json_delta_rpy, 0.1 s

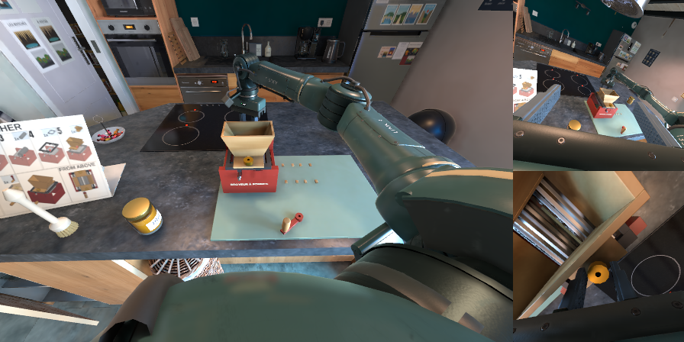R 616 -279 158, 0 0 -100, 86 51 0, 35. L 342 390 476, 58 -81 -7, -78 -58 22, 110. Base. Head -28 44. Camera 102 -39 493, 63 -34 -70, -47 -88 0

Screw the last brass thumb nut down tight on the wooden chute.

{"right": {"position": {"x": 0.2, "y": 0.9, "z": -0.1}, "rotation": {"roll": -0.4, "pitch": 0.2, "yaw": 11.6}}}
